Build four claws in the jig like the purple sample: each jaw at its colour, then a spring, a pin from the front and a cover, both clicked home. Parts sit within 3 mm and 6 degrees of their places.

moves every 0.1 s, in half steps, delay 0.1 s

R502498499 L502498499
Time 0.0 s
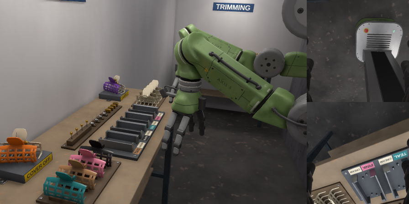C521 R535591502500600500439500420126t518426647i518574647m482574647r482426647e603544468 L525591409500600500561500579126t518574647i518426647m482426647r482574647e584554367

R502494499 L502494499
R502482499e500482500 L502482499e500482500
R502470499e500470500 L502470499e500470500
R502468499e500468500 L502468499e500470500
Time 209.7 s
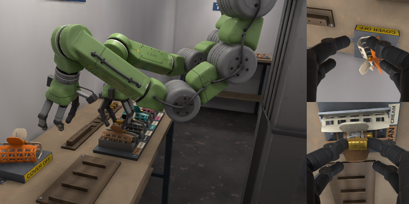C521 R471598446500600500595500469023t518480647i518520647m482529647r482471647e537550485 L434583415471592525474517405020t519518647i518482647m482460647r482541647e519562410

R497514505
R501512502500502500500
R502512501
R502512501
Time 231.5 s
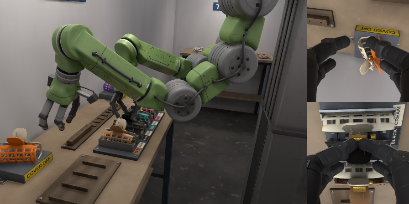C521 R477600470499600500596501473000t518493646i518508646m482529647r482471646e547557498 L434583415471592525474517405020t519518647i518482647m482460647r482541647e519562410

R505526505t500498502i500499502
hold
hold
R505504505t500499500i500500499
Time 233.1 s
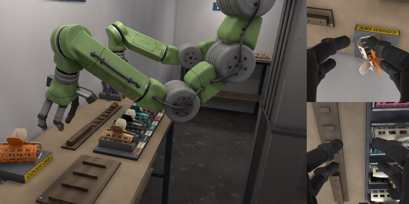C521 R463592511500600500596499474038t518473646i518527647m482536647r482464647e539548510 L434583415471592525474517405020t519518647i518482647m482460647r482541647e519562410

R468504596m500495500r500505500
R471520584m500495500r500505500
R477536568m500495500r500505500
R485548545m500496500r500504500
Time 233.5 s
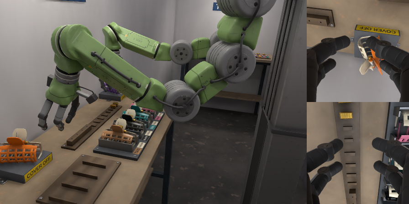C521 R456595530501600499596499474038t518473646i518527647m482530647r482469647e531546518 L434583415471592525474517405020t519518647i518482647m482460647r482541647e519562410

R493554527r500503500
R499552511
R502542501
R504524499
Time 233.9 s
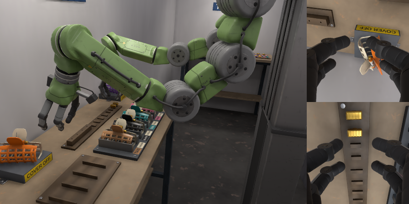C521 R454606535501600500596499474038t518473646i518527647m482527647r482473647e529549521 L434583415471592525474517405020t519518647i518482647m482460647r482541647e519562410

hold
R502500501
hold
R502500501
R500510500
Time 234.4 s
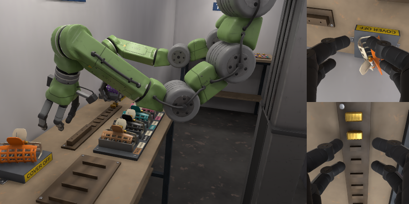C521 R454608535500600500596500473038t518473646i518527647m482527647r482473647e530550521 L434583415471592525474517405020t519518647i518482647m482460647r482541647e519562410

R496520501
R496526501
R496524501501502502500
R498522501
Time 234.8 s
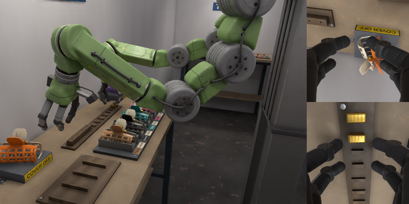C521 R453613535500600500596500473038t518473646i518527647m482527647r482473647e529551521 L434583415471592525474517405020t519518647i518482647m482460647r482541647e519562410

R500518500
R502516501
R502514501
R502508501
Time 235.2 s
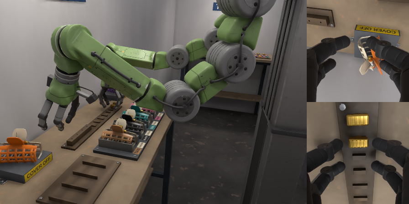C521 R452617536500600500596500473038t518473646i518527647m482527647r482473647e529552521 L434583415471592525474517405020t519518647i518482647m482460647r482541647e519562410

hold
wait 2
Rt500507500i500493500m500502500r500498500
hold
Rr500498500
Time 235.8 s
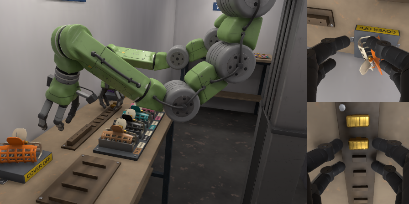C521 R452618536499600500596501473035t518475646i518526647m482527647r482473647e529552521 L434583415471592525474517405020t519518647i518482647m482460647r482541647e519562410

hold
Rt500501500i500498499
Rt500502500i500497499
Rt500503501i500495499
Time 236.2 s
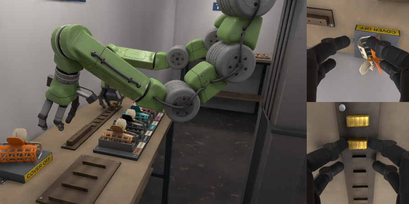C521 R452618536499600500596501473025t518479647i518521647m482529647r482471647e529552521 L434583415471592525474517405020t519518647i518482647m482460647r482541647e519562410

Rt500504501i500495499
Rt500504500i500494499
Rt500504498i500494498
Rt500504497
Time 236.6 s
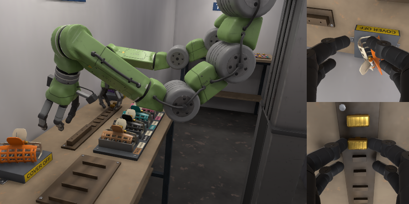C521 R452617536499600500596501473023t518480648i518520647m482529647r482471647e529552521 L434583415471592525474517405020t519518647i518482647m482460647r482541647e519562410

Rt500504496
R502496499
R502476499
R504452499
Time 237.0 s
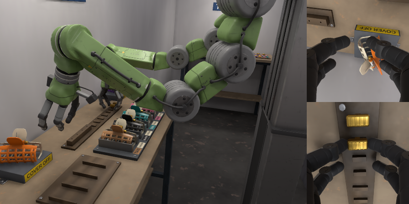C521 R452617536500600500596500473023t518481645i518520647m482529647r482471647e529552521 L434583415471592525474517405020t519518647i518482647m482460647r482541647e519562410

R506428498
R509414494
R522412475
R538422457
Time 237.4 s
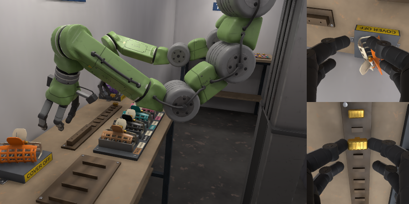C521 R453601534499600500596501473023t518481645i518520647m482529647r482471647e530549521 L434583415471592525474517405020t519518647i518482647m482460647r482541647e519562410

R552446440
R561470428
R566488420
R568496420499498496500
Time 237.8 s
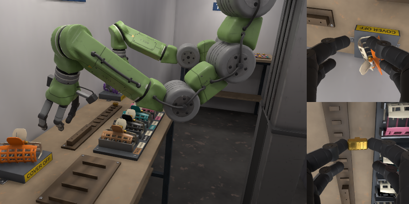C521 R464592521498600501596502473023t518481645i518520647m482529647r482471647e538549516 L434583415471592525474517405020t519518647i518482647m482460647r482541647e519562410

R570500421
R568502422
R565502425e555502481 Le498502501
R560504430e550494485 Le498504501
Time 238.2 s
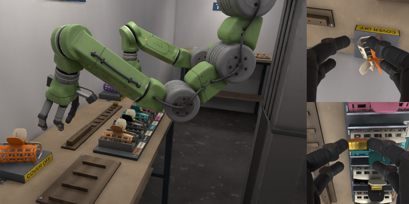C521 R478591504499600501596501473023t518481645i518520647m482529647r482471647e551552510 L434583415471592525474517405020t519518647i518482647m482460647r482541647e519562410

R543516451e533504493
R524526475e518512497 Le498492501
R510520491
R503506497498498501500
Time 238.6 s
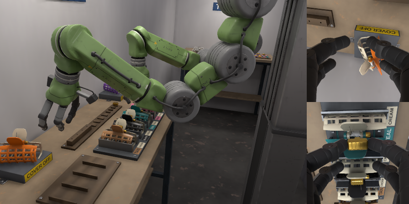C521 R486595495500600500596500473023t518481645i518520647m482529647r482471647e559553508 L434583415471592525474517405020t519518647i518482647m482460647r482541647e518563410

hold
hold
R501510502500502500500
R497520503500504500500
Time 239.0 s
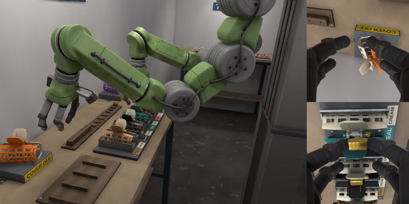C521 R486596494500600500597500474023t518481645i518520647m482529647r482471647e559553508 L434583415471592525474517405020t519518647i518482647m482460647r482541647e519562410

R495520505500504500500
R497518505
R499516502
R501512502
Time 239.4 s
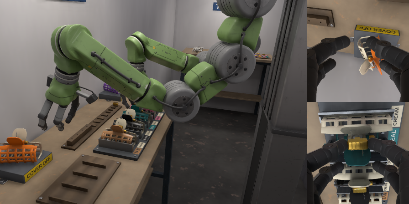C521 R484600495500600500596500472023t518481645i518520647m482529647r482471647e558555508 L434583415471592525474517405020t519518647i518482647m482460647r482541647e519562410

R504510501
R504508501
R502506499
hold
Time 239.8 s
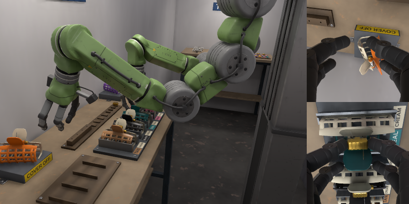C521 R484602495500600500596500472023t518481645i518520647m482529647r482471647e559557508 L434583415471592525474517405020t519518647i518482647m482460647r482541647e519562410

R502500501
hold
Rt500496500i500506500
Rt500493500i500510500
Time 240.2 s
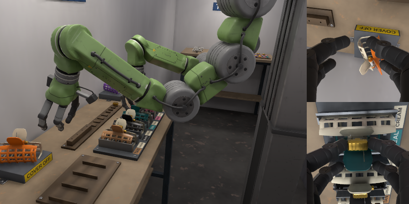C521 R484603495500600500596500472023t518481645i518520647m482529647r482471647e559557508 L434583415471592525474517405020t519518647i518482647m482460647r482541647e519562410

Rt500491500i500512500
Rt500496501i500506500
Rt500500501i500499500
Ri500496500
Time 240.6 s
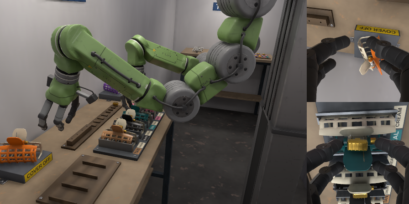C521 R484603495500600500596500472042t518473646i518530647m482529647r482471647e559557508 L434583415471592525474517405020t519518647i518482647m482460647r482541647e519562410

hold
hold
hold
hold
R502490499
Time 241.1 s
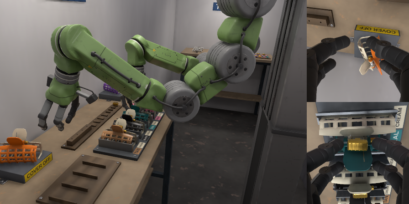C521 R484603495500600500596500472036t518474646i518526647m482529647r482471647e559557508 L434583415471592525474517405020t519518647i518482647m482460647r482541647e519562410

R502480499500498500500
R502476499
R502478499500498500500
R504486499
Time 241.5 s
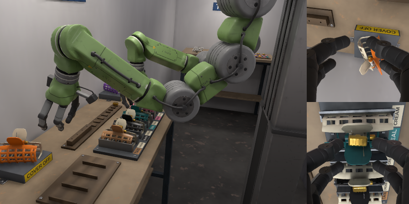C521 R484599495500600500596500473036t518474646i518526647m482529647r482471647e558555508 L434583415471592525474517405020t519518647i518482647m482460647r482541647e519562410

hold
hold
hold
R501508502500498500500
R501518502
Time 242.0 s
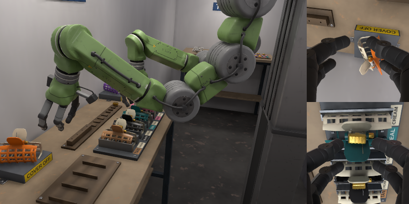C521 R484598495500600500596500473036t518474646i518526647m482529647r482471647e558555507 L434583415471592525474517405020t519518647i518482647m482460647r482541647e519562410

R502520501500498500500
R502518501500498500500
hold
R502502499
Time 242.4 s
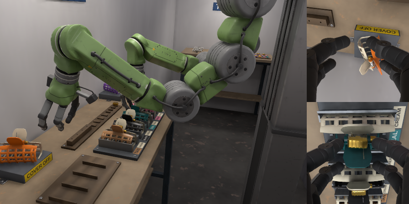C521 R484602495500600500597500475036t518474646i518526647m482529647r482471647e558556508 L434583415471592525474517405020t519518647i518482647m482460647r482541647e519562410

hold
R502500501
Rt500506501i500493500
hold
Rt500505500
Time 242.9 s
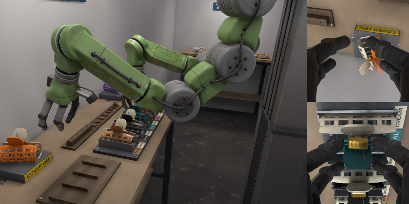C521 R484603495500600500597500475034t518475646i518525647m482529647r482471647e558557508 L434583415471592525474517405020t519518647i518482647m482460647r482541647e519562410

hold
Rt500502499i500498500
Ri500496499
Rt500503500i500495499
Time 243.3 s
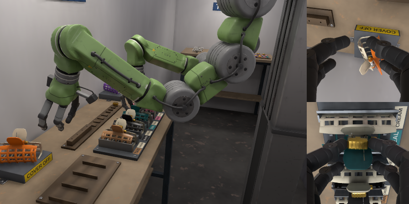C521 R484603495500600500597500475025t518480647i518521647m482529647r482471647e558557508 L434583415471592525474517405020t519518647i518482647m482460647r482541647e519562410

Rt500503500i500494499
Rt500504500
Rt500504499i500494498
hold
